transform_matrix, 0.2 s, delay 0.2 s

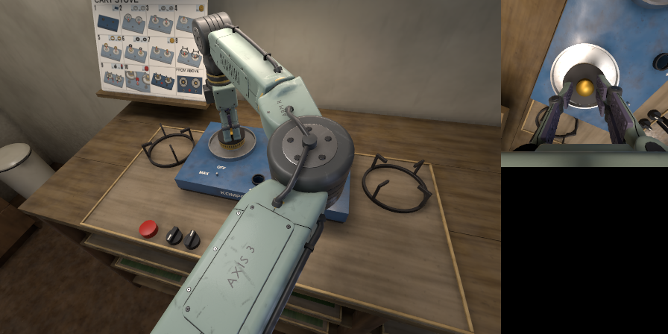R 749 331 130, 0 0 -100, -62 -79 0, 40. Base. Camera 390 -68 554, 49 46 -74, 62 -78 -8
matrix: 0.786 -0.618 0.000 0.749 -0.618 -0.786 0.000 0.331 0.000 0.000 -1.000 0.130; gripper: 0.040
base: 0.000 0.000 0.000

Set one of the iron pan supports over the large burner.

matrix: 0.794 -0.608 0.000 0.741 -0.608 -0.794 -0.001 0.341 0.000 0.001 -1.000 0.151; gripper: 0.046
